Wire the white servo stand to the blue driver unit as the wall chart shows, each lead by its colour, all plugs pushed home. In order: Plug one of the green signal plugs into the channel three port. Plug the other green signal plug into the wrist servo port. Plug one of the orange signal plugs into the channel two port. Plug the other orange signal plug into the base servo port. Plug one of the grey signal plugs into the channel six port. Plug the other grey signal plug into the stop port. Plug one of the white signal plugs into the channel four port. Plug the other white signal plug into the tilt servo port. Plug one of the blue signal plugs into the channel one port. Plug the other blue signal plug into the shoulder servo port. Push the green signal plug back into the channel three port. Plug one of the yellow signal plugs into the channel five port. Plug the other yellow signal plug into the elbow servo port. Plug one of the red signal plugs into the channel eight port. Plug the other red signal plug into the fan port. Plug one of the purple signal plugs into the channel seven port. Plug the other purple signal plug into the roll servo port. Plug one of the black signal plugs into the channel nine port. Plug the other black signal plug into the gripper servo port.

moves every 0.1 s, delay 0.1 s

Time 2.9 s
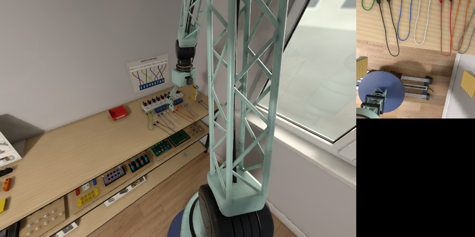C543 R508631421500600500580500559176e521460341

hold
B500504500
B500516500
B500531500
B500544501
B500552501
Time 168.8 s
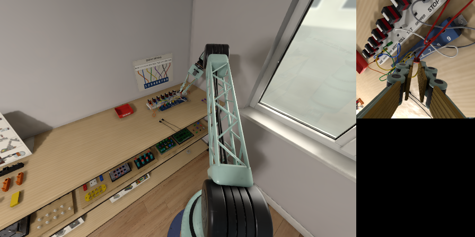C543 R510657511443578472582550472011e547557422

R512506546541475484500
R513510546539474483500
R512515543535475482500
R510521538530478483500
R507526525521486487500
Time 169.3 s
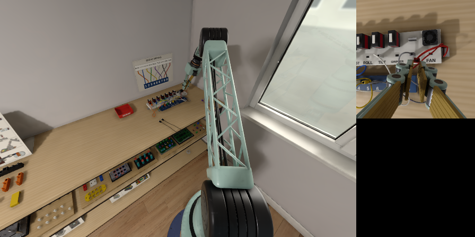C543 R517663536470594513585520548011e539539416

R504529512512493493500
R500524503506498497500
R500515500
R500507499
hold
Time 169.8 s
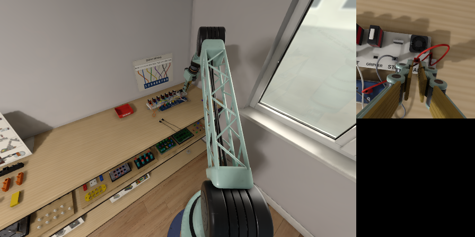C543 R519673542476594526581504558011e536538416

hold
hold
R500496500
R501493501
R503498502
R504508503
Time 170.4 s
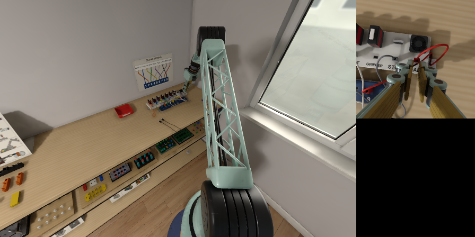C543 R519672542477594526581504558011e536538415

R503512502
R501507501
R498502499
R496501498
R496500497
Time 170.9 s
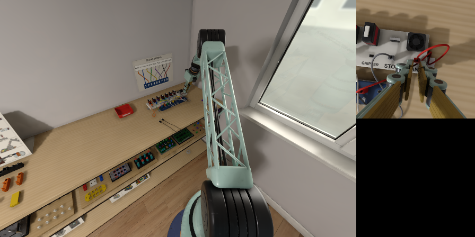C543 R520675542476594525581505558011e537541416

R496500497
R499501498
R501500500
R502500501
hold
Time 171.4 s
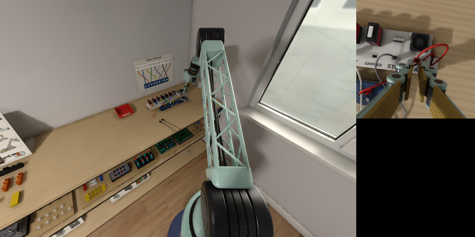C543 R518676541477594526581504558011e536540416

hold
hold
R499500500501500498500
R499500500501500496500
hold
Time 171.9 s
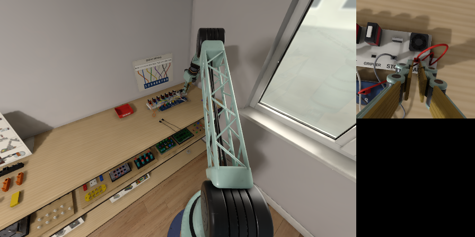C543 R519676541477594526581504558011e536539416

R500501500
R500502500
R500503500
R500505500
R500507500
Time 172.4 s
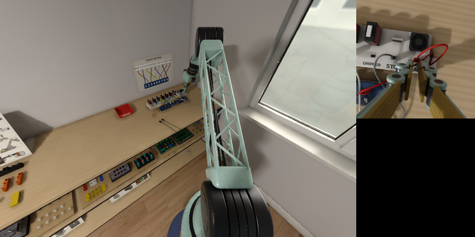C543 R518676541480594527581501558011e534539416

R500509500
R500511500
R500510500
hold
hold
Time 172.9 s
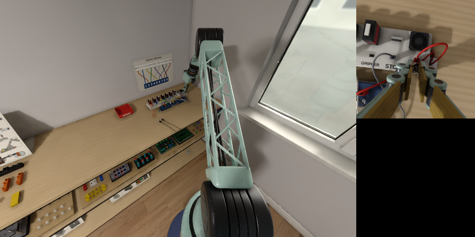C543 R518678541479594527581501558011e535540416

R500504500
R500501500499500499510
R500501500499500499509
hold
hold
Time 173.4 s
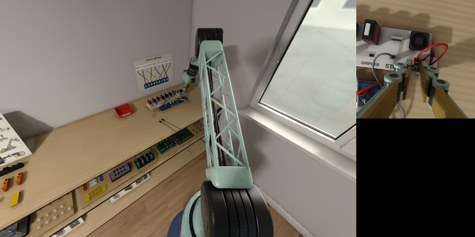C543 R519678541480594527581501558018e534540416

R500498500
R501492498
R503484495500500501500
R507470491500501501500
R511459487498504503500
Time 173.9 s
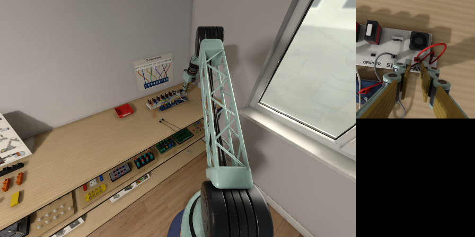C543 R519675540480594527581501558020e535537415

R517454483492513510500
R522460480486522518500
R524475481482529525500
R523486482480533528500
R523496484479535530500
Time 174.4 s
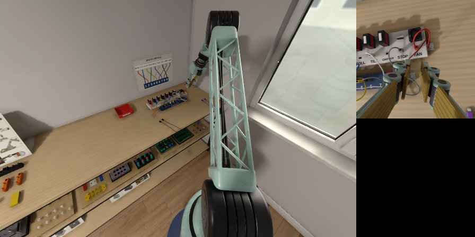C543 R528655531466592521592527529020e546525408

R523498484479535530500
R523498484479535530500
R522499485479535530500
R522501486480535530500
R523501486480536529500
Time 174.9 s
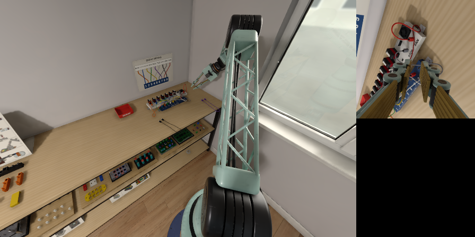C543 R539653523439576522567564462020e568528406

R523502486481536529500
R523504485482536529500
R524507485482536529500
R523510485483536528500
R523514486485535527500
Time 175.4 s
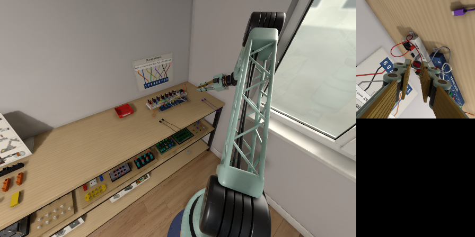C543 R552654515429549551479554418020e584525399

R522517487486534526500
R521522488488533524500
R519527490489531522500
R513532495492524517500
R506533502496514509500
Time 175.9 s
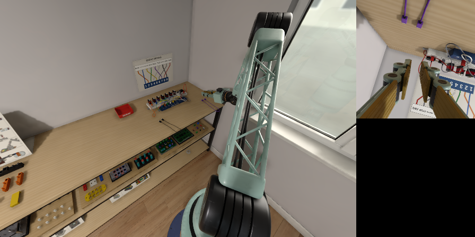C543 R563663508448536578421514441020e588526399

R500527505499506503500
R498517505
R498507503
R499503501
hold
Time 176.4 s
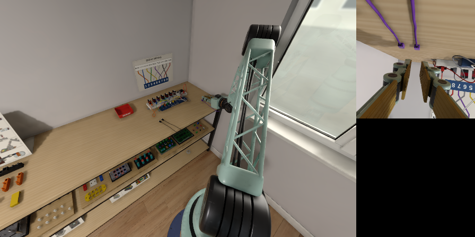C543 R565676509458534585410500456020e587536404

hold
R499504505499497500500
R498509510500493500500
R499514510500492500500
R499516507500493500500
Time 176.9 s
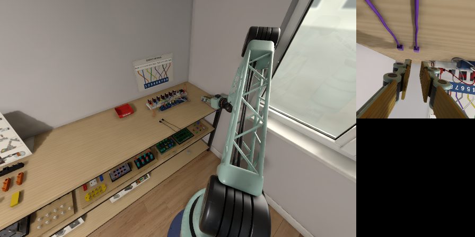C543 R565678510456534583411500453020e588538405

R499513503
R500509501
R500503500
hold
hold
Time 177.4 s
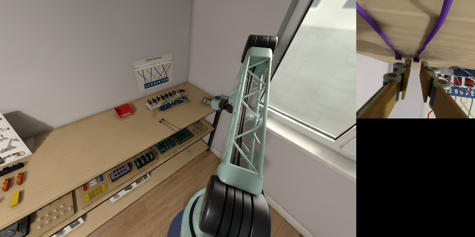C543 R564684513450534579415500447020e591545407

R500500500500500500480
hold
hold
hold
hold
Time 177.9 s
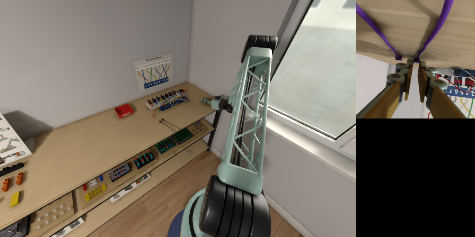C543 R564684513450534579415500447011e591545407

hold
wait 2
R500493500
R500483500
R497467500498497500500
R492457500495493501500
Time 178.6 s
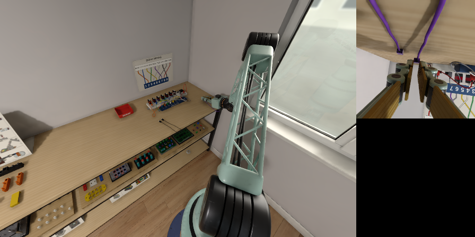C543 R564679513450534580415500447012e590543406

R482460500490487502500
R474469501487483502500
R470477502485481501500
R467482501484480498500
R464486501483481495500
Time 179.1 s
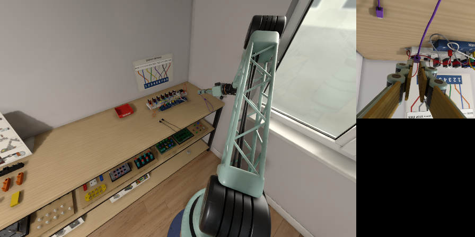C543 R552661514432547556432485429011e585528400

R461489502483482493500
R461492502483484490500
R460496502482485487500
R458499501481486484500
R458502501480490479500
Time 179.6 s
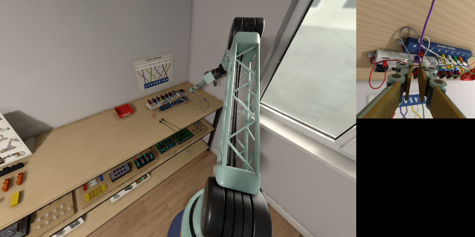C543 R532657514431571514452469418011e570530407

R458504502481493474500
R459505502482496471500
R461508502485501468500
R463510502487504466500
R467510502491506468500
